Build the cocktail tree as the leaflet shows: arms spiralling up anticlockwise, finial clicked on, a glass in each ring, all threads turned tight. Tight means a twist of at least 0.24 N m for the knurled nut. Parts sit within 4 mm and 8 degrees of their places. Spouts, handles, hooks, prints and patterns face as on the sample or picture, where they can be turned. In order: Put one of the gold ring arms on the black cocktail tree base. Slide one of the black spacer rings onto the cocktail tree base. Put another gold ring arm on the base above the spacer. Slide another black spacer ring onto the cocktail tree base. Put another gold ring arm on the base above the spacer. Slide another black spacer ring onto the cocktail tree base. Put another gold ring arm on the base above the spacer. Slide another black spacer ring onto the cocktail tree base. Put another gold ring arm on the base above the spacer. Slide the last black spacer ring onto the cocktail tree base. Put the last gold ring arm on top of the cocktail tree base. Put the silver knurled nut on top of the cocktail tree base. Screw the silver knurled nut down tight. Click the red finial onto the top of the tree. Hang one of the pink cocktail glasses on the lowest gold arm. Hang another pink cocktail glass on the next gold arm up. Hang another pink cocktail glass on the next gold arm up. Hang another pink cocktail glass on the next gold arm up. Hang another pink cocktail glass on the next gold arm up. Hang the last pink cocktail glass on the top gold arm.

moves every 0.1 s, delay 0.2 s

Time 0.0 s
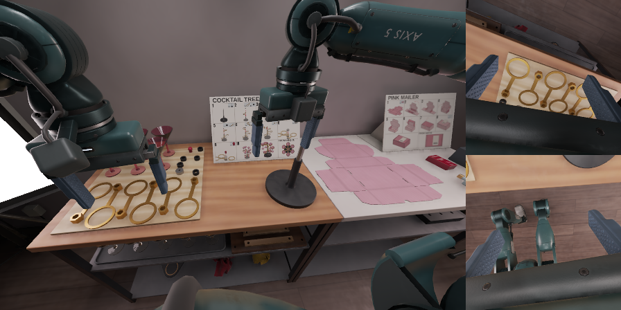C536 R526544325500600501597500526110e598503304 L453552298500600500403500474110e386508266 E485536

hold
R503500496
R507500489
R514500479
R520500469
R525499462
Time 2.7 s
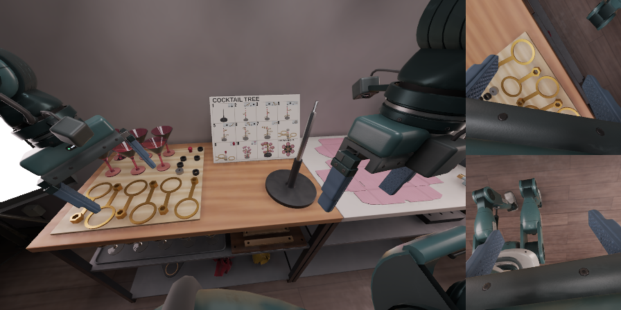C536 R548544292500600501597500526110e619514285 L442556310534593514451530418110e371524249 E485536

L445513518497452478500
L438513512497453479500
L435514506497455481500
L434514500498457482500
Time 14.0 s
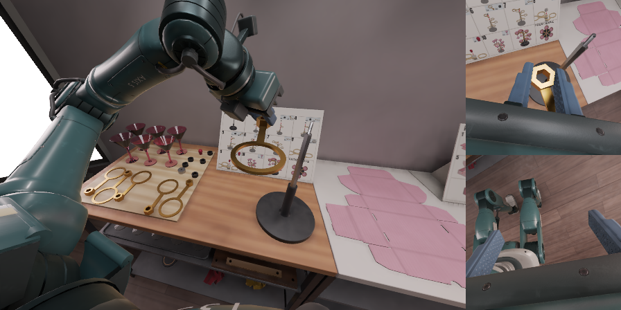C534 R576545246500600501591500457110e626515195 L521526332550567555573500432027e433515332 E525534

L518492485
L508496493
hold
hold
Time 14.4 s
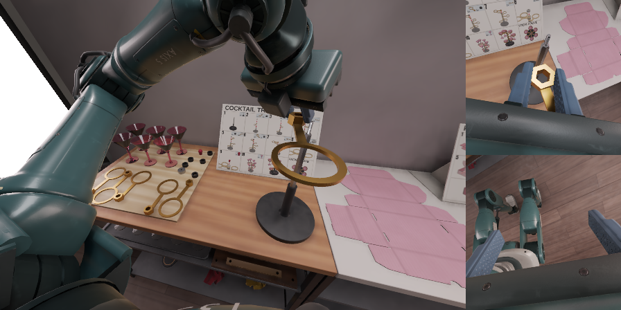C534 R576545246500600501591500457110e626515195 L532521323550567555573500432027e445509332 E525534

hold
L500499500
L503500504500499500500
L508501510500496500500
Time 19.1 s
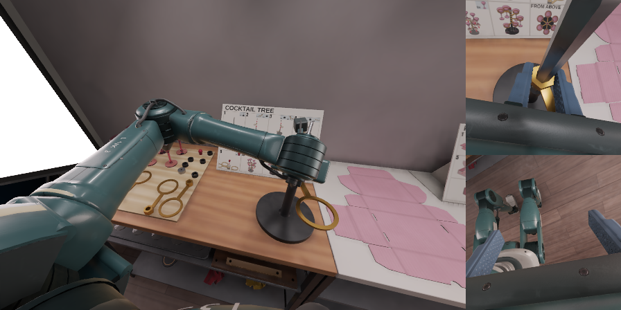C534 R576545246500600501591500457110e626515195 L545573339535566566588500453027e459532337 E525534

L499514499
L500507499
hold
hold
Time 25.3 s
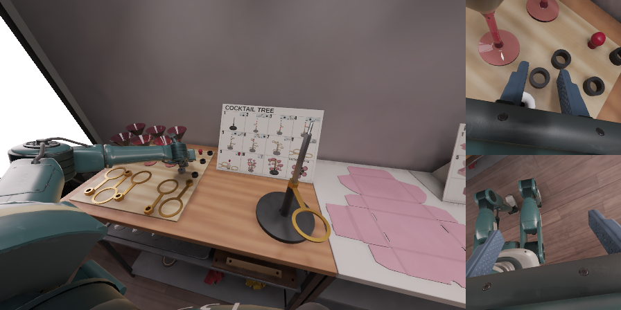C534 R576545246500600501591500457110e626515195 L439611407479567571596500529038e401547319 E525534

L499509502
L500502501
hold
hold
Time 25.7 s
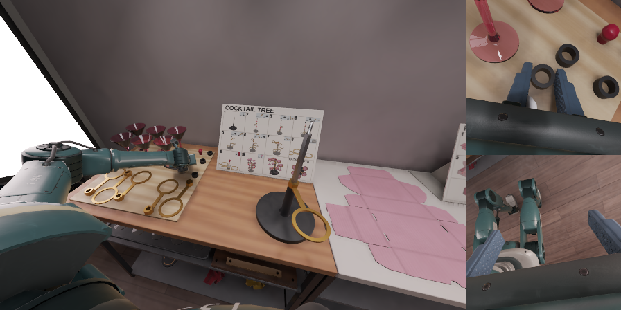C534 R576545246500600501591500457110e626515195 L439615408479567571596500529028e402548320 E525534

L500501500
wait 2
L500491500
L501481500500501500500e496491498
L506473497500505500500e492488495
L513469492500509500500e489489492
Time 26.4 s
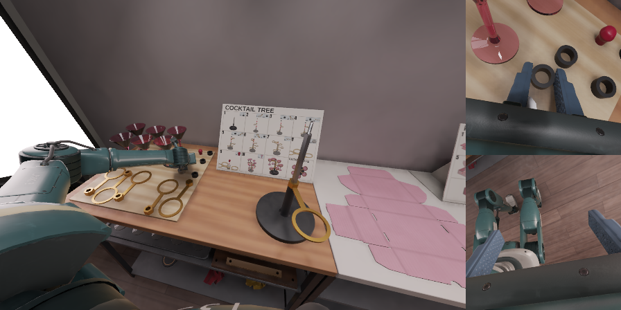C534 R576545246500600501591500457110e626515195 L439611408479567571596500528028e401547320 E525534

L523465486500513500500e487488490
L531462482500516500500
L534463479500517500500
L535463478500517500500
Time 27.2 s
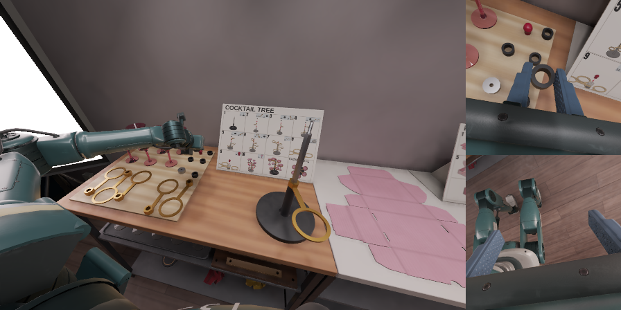C534 R576545246500600501591500457110e626515195 L465579392512567573599500484028e394538314 E525534

L536466475500517500500
L537466474500517500500e506488505
L537468473500517500500
L537468472500517500500
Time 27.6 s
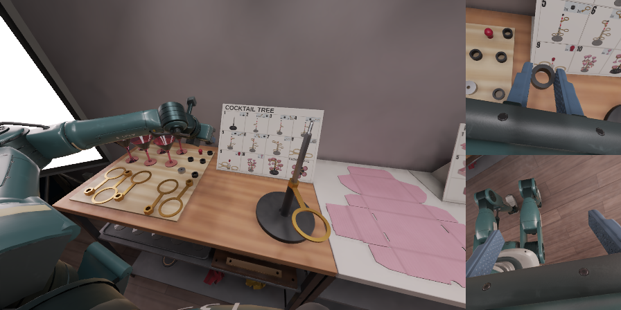C534 R576545246500600501591500458110e626515195 L481564381530567568591500459028e395534315 E525534

L536470471500517500500
L537469470500517499500
L537470469500517499500
L537471469500517500500
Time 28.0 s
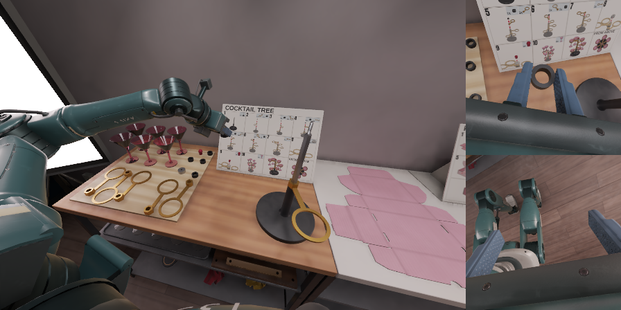C534 R576545246500600501591500457110e626515195 L497550368547567557577500437028e400530319 E525534

L536472468500517500500e519484511
L536472467500518500500e522483511
L536472466500518500500e523484511
L536473466500517500500e526484511
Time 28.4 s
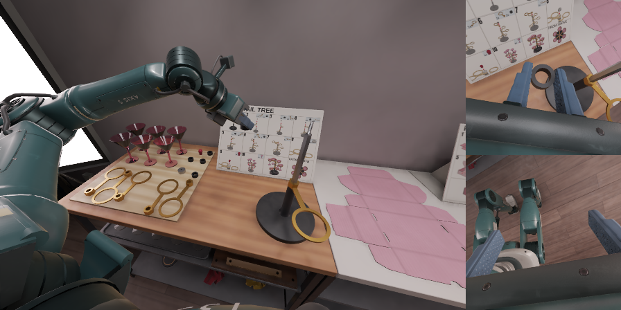C534 R576545246500600501591500457110e626515195 L513538354560567543558500418028e409524324 E525534

L534475467500516499500e526484509
L531477469500515499500e526487508
L524482475500512500500e523491507
L516490482500509500500e515494504
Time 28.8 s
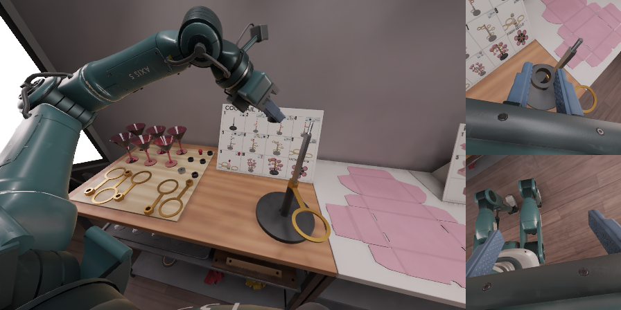C534 R576545246500600501591500457110e626515195 L528526339570567527536500407028e420517329 E525534

L508495491
hold
hold
hold
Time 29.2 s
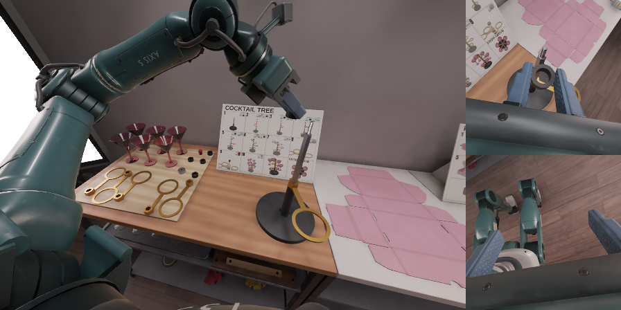C534 R576545246500600501591500457110e626515195 L533523334571567521528500404028e425515330 E525534

hold
hold
L499501500
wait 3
L509501503
L518502506499500501500
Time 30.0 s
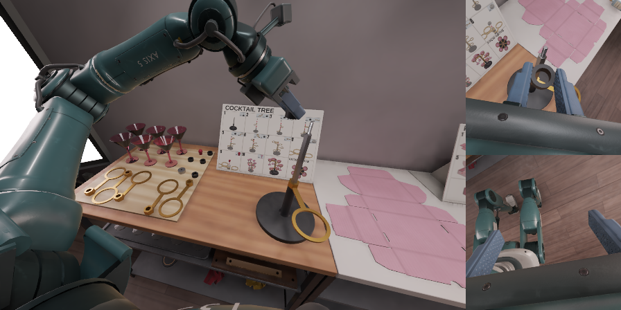C534 R576545246500600501591500457110e626515195 L533524334571567521528500404028e424515330 E525534

L528503509
L532505510
L523514506500501500500
L510522503
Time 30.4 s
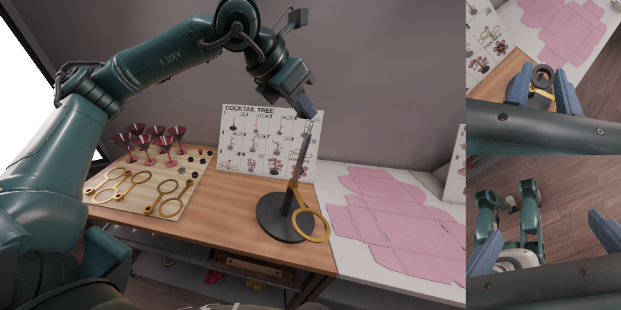C534 R576545246500600501591500457110e625515195 L545526338571568520528500404028e435514332 E525534

L502523501
L500519500
L500516499
L500515500
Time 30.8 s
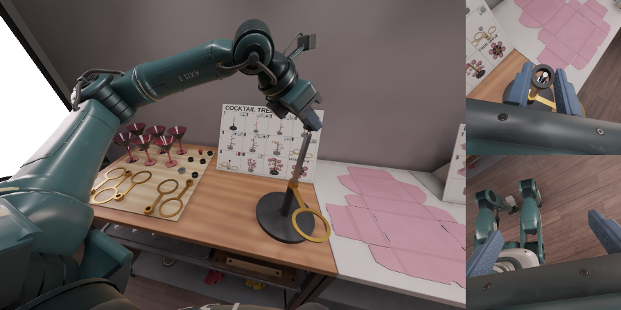C534 R576545246500600501591500457110e626515195 L546535339571568520527500404028e436518334 E525534

L500520500
L500527500
L500537500e495514502
L500544500e495517502
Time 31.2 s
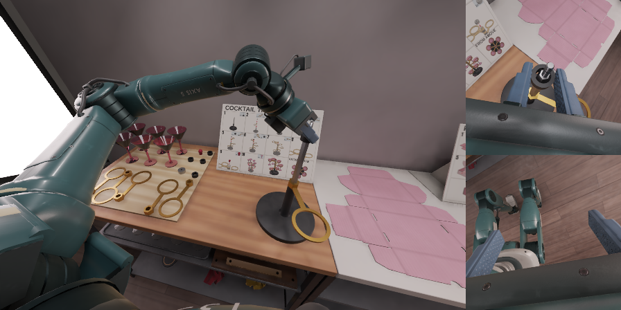C534 R576545246500600501591500457110e626515195 L546544339571568520527500404028e435523335 E525534

L500548500e497519502
L500547500
L500541500
L500532500
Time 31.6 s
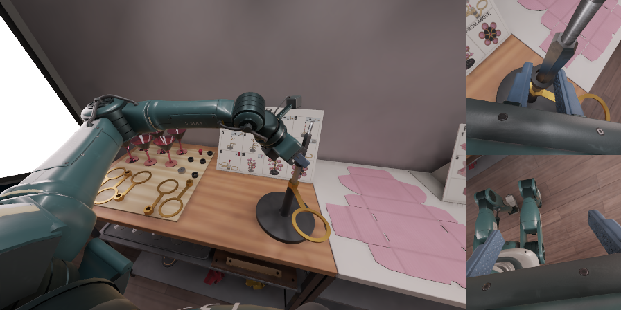C534 R576545246500600501591500457110e626515195 L546564339571568520527500404028e433531335 E525534

L500522500
L499515500
L499507500
L500502500
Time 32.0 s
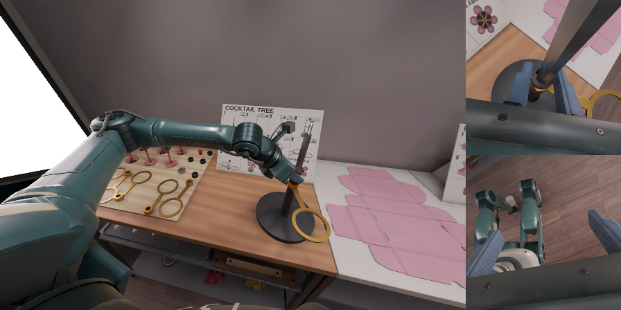C534 R576545246500600501591500457110e626515195 L546575339571568520527500404028e433537336 E525534

hold
hold
L500500500500500500510
L500500500500500500508
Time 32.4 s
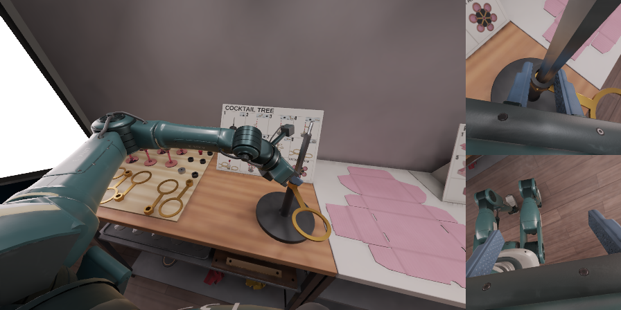C534 R576545246500600501591500457110e626515195 L546576339571568520527500404028e433537336 E525534

hold
L499499500
L494494498
L487488497500499500500
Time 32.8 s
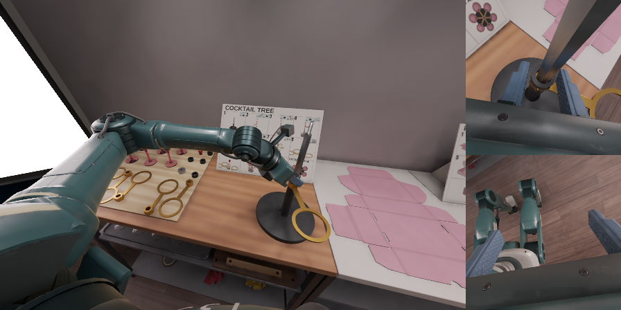C534 R576545246500600501591500457110e626515195 L546576338571568520527500404036e433537336 E525534

L477484499500497500500
L469485503500495500500e471489490
L461491511500493500500
L454497519500491501500
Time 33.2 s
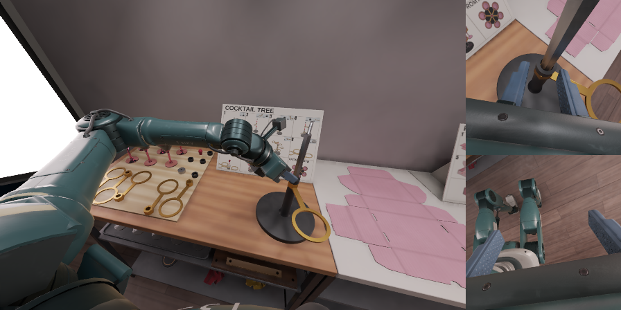C534 R576545246500600501591500457110e626515195 L537569338570567523532500405036e423534333 E525534

L451501523500491501500
L452504524500490500500
L452504525500489500500
L451505525500490500500
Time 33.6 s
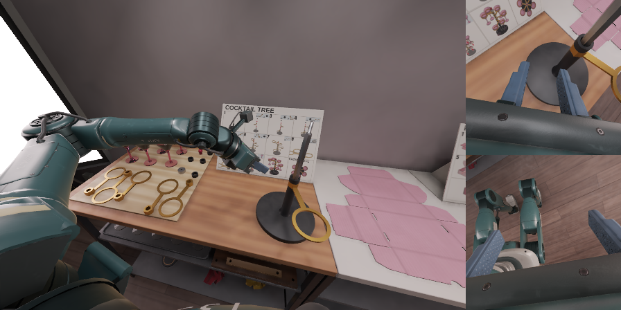C534 R576545246500600501591500457110e626515195 L516569348566568533545500411036e405535323 E525534

L450506523500490500500
L449506520500489501500
L448507517500488501500
L448507515500488500500
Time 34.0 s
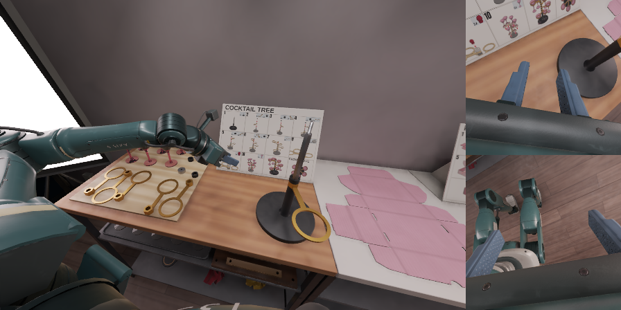C534 R576545246500600501591500457110e626515195 L493571358560568543559500419036e390537309 E525534

L447508512500488500500
L447509510500488500500
L447509507500488500500
Re500499500 L446509506500487501500e485502462
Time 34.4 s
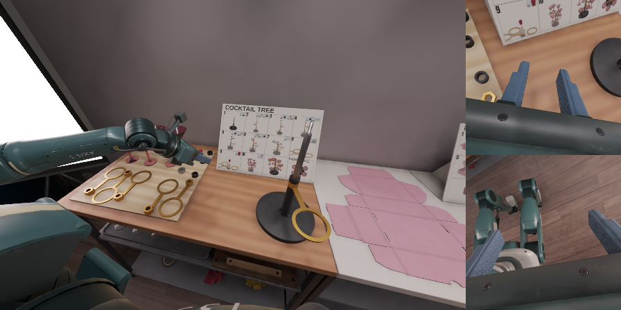C534 R576545246500600501591500457110e626515195 L470575363551568553573500431036e379538293 E525534

L446510504500487501500e489504463
L446510503500487500500
L446511501500487500500
L446510500500486500500
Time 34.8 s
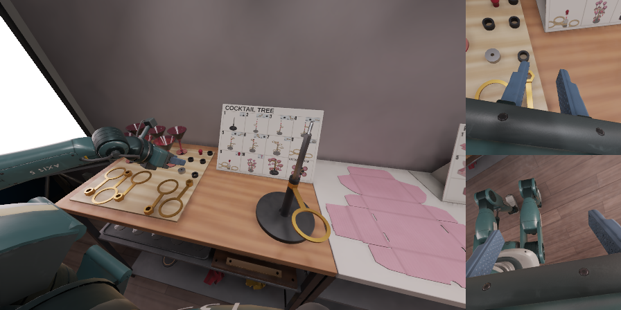C534 R576545246500600501591500457110e626515195 L446579365539568562585500447036e374539275 E525534

L445511499500486500500e496500468
L445511498500486500500e498501470
L446511497500486500500e499500473
L446511497500485500500e500500476
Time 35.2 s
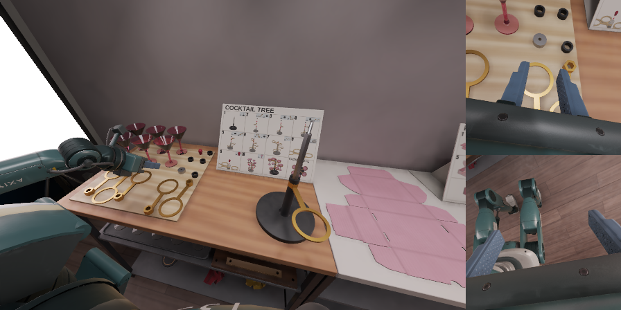C534 R576545246500600501591500457110e626515195 L421584364526568569594499466036e372538261 E525534

L446511496500485500500e501501480
Re501500500 L445511496500485501500e502502482
L445512496500485501500e502504486
L445512496500484500500
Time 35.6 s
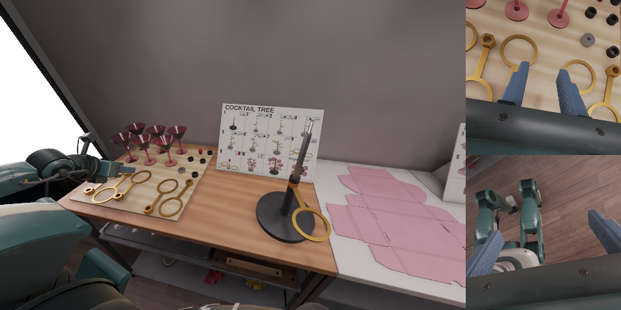C534 R576545246500600501591500458110e626515195 L397589363509568573599500488036e373538251 E525534

L446512496500484500500
L447513496500484500500
L447514497501484500500
L452513498501486500500
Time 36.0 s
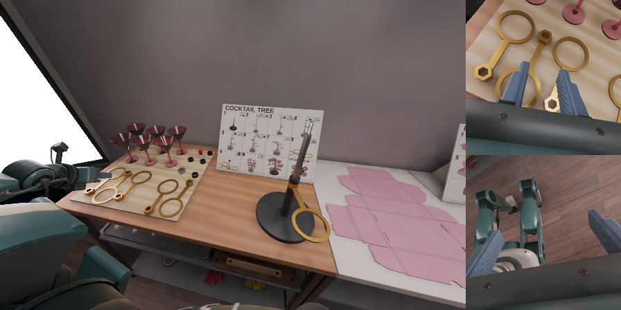C534 R576545246500600501591500457110e626515195 L373595361491568573599500512036e373540248 E525534

L463511499500489501500e500509503
L476508500500492501500
L488505500500495500500
hold
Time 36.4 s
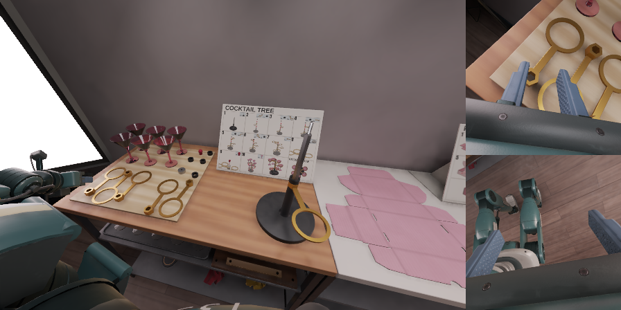C534 R576545246500600501591500457110e626515195 L356600360478567571595500530036e373543249 E525534

hold
hold
hold
L499509501
L498519503
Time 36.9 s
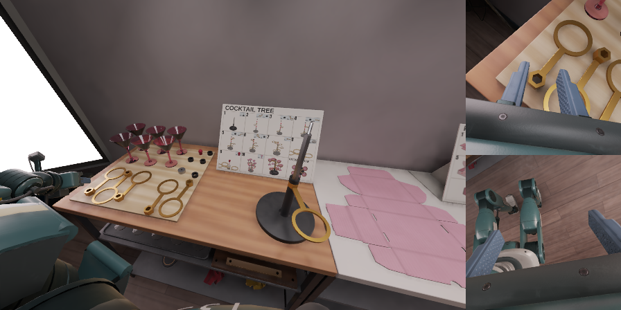C534 R576545246500600501591500457110e626515195 L355601360477567571595500531036e373544249 E525534

L497524505
L498524505500499500500
L498521504
L499516504500500500464
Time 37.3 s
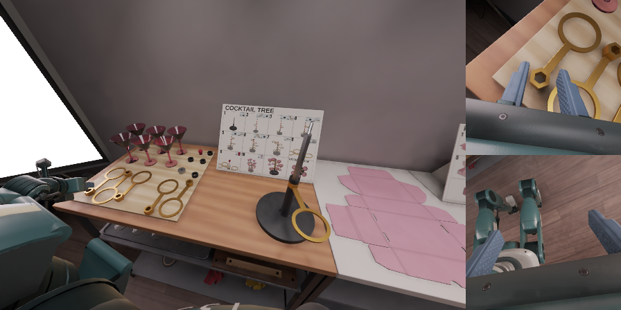C534 R576545246500600501591500458110e626515195 L354610362477567570595500531036e373547253 E525534

L500509502
L500502499
L499500499
hold
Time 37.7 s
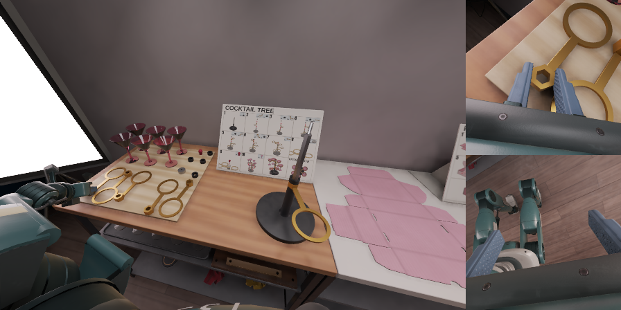C534 R576545246500600501591500457110e626515195 L354615363477567571595500531027e373549255 E525534

hold
hold
L501491500
L502481500
L507471500500504500500
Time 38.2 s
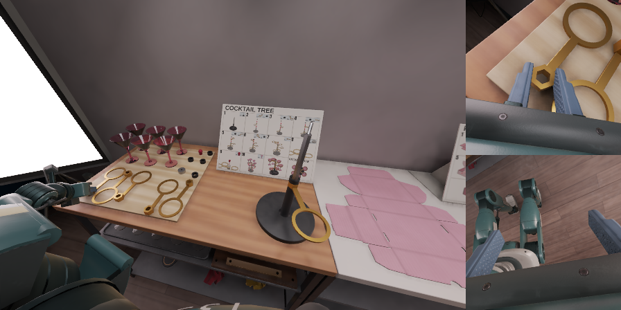C534 R576545246500600501591500457110e626515195 L354614363477567570595500531027e373548255 E525534

L514465500500507500500
L526462499500509500500e500484489
L536462498501511500500e501488487
L540463497501512500500e501490487
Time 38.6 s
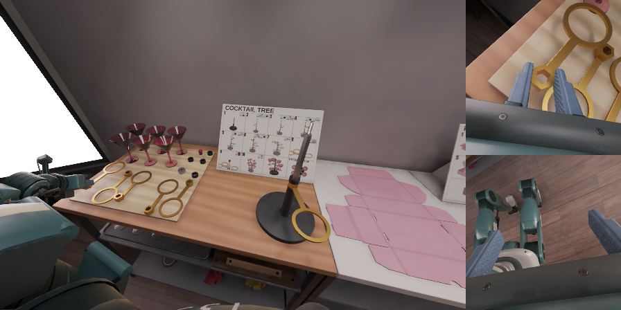C534 R576545246500600501591500457110e626515195 L359601362482568571597500525027e373541251 E525534

L541464497500512500500e501492489
L542465497500512500500
L543466497500512500500
L543466496500512500500
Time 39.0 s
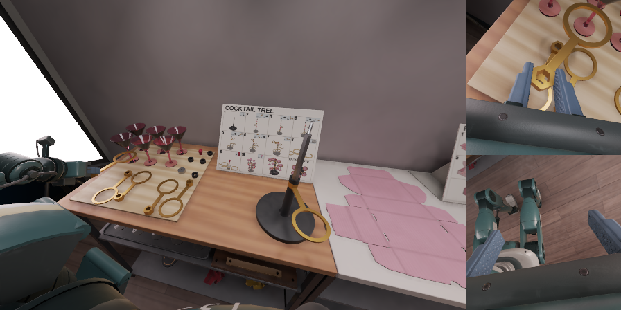C534 R576546246500600501591500458110e626515195 L376585361495567574600500507027e373537246 E525534

Re499500500 L543466496501512500500e500499501
Re499500499 L543467497501512499500e499501504
L544467497500513499500e499500510
L545467496500513500500e498501513
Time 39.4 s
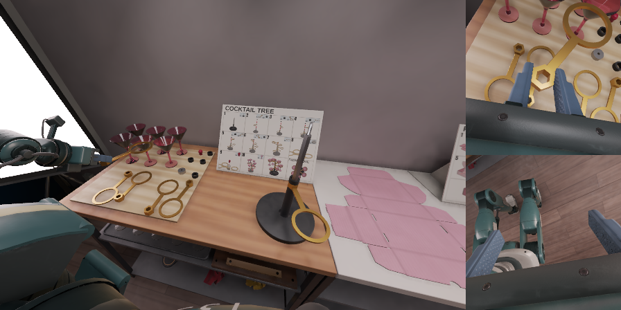C534 R576545246500600501590500457110e626515195 L398567359510567574599500486027e373535247 E525534

L545468495500513500500
L545469495500514499500
L547470495500514499500
L548471495501514500500
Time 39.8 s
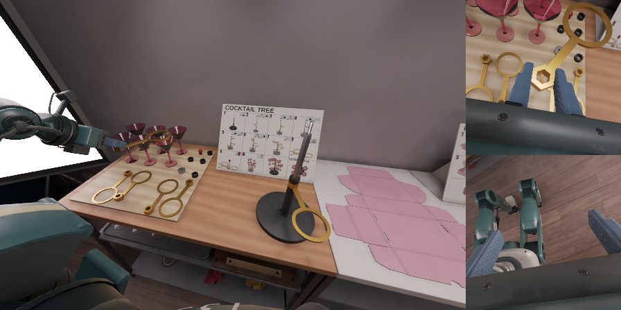C534 R576545246500600501591500457110e626515195 L415555357523567570595500469027e372535254 E525534

L548473494501514500500
L548474493500514499500
L548475492500514499500e505504543
L550477492500514500500
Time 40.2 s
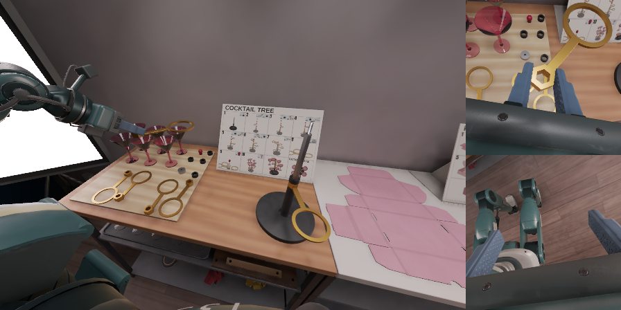C534 R576545246500600501591500457110e626515195 L437542355538567564586500449027e373534268 E525534

L551478492500515500500
L551480491500515499500
L551482491500515499500
L551484490500515499500
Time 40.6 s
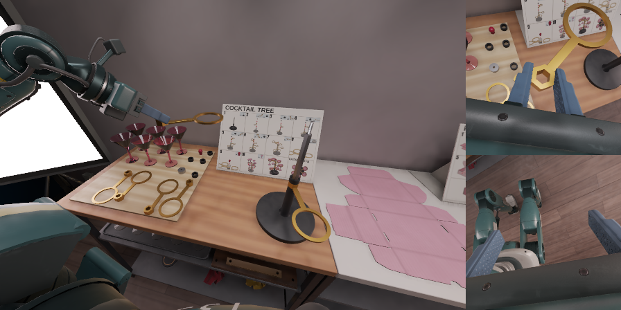C534 R576545246500600501591500457110e626515195 L459532351551567553572500431027e378535291 E525534

L553485489500516499500
L554487489501516500500
L553489489501516500500e537492539
L553491488500516499500
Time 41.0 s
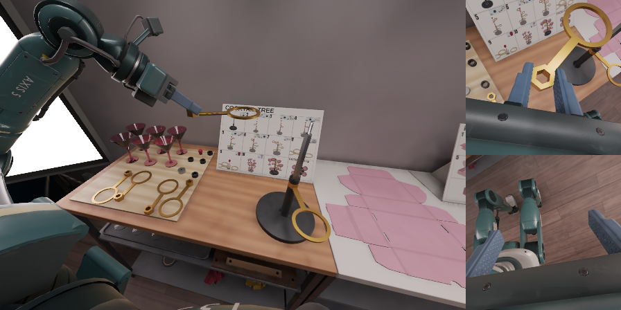C534 R576545246500600501591500457110e626515195 L485524346563567538551500414027e393534313 E525534

L553492489500516499500
L553494490500517499500
L553496491500517499500
L551500492500516499500
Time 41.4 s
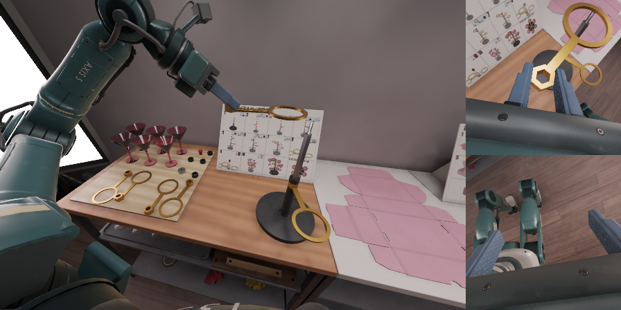C534 R576545246500600501591500457110e626515195 L506521342570567523531500405027e411531327 E525534

L548503493500515500500
L536505496500512500500
L524505498500508499500
L511503499
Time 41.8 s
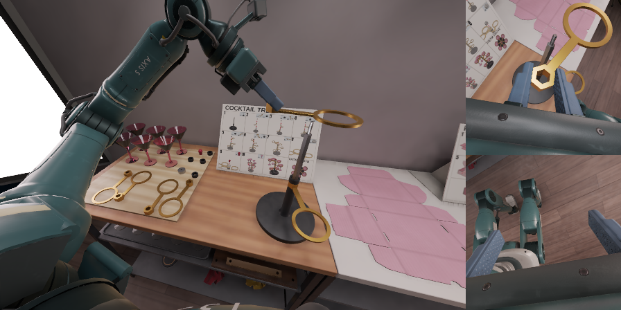C534 R576545246500600501591500457110e625515195 L528522338573568505507500400027e429531334 E525534

L503501500
hold
hold
L508500500500501500500
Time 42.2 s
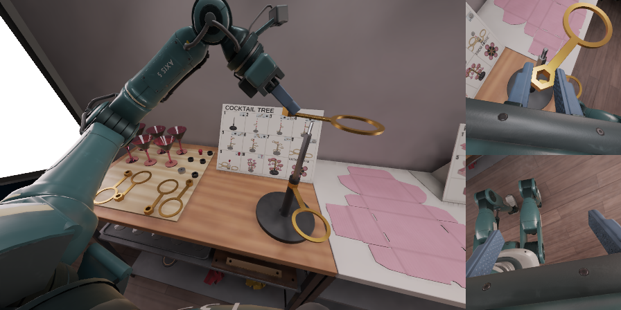C534 R576545246500600501591500457110e626515195 L533523338574567502503500400027e432531335 E525534

L518501500
L528503500500501499500
L532505500
L524513500
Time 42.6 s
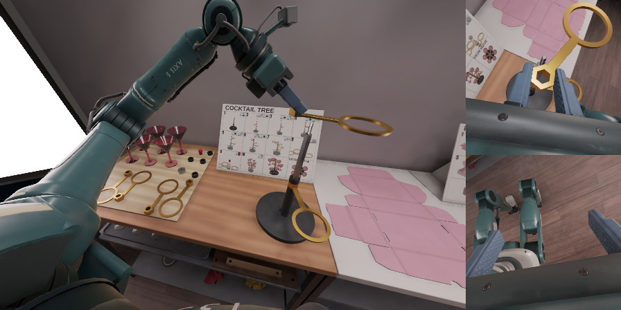C534 R576545246500600501591500457110e625515195 L540524338574567501501500400027e438531336 E525534

L512521500
L504522500
L500520500
L500516500
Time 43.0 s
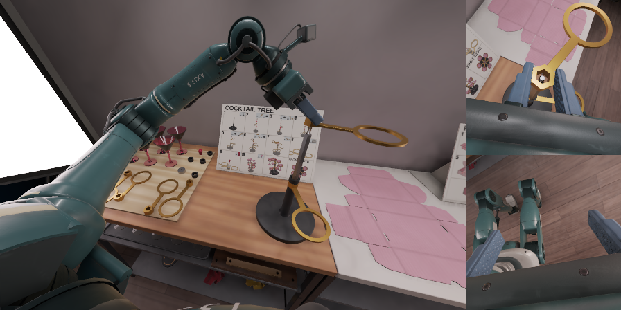C534 R576545246500600501591500457110e626515195 L547531338575566501501500400027e442534337 E525534

L500514500
L500516500
L500524500
L499532500
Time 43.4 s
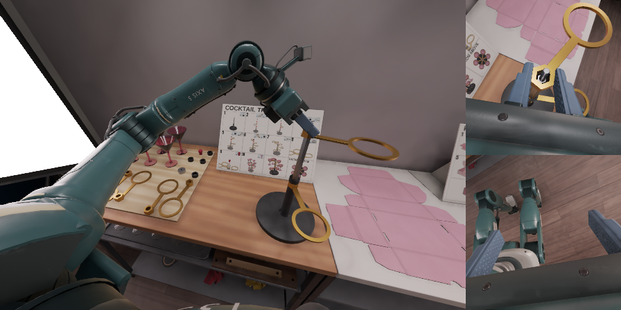C534 R576545246500600501591500457110e626515195 L547539338575566501501500400027e440538337 E525534

L500540500
L500545501
L500545500e491518496
L500538501
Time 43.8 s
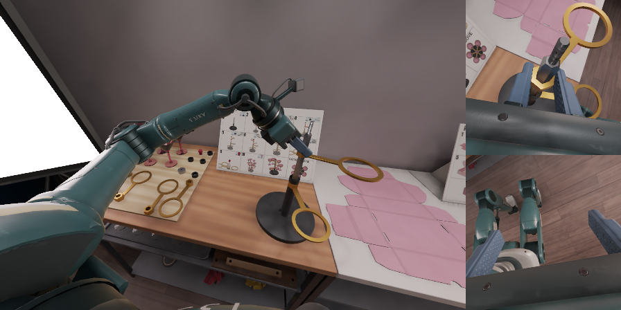C534 R576545246500600501591500457110e626515195 L547556338575566501501500400027e436547336 E525534

L500530501
L500522500
L500514500
hold
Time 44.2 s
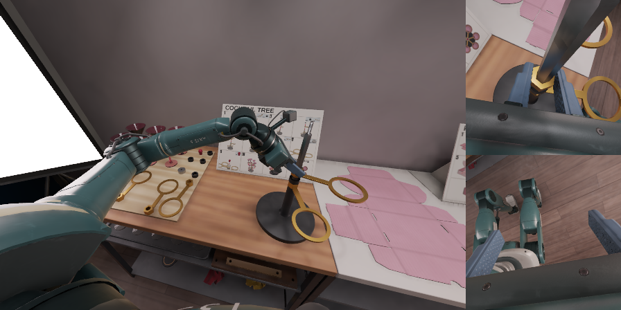C534 R576545246500600501591500457110e626515195 L547570338575566501501500400027e433553334 E525534

L500501500
hold
hold
L500501500500500500511
L499501501
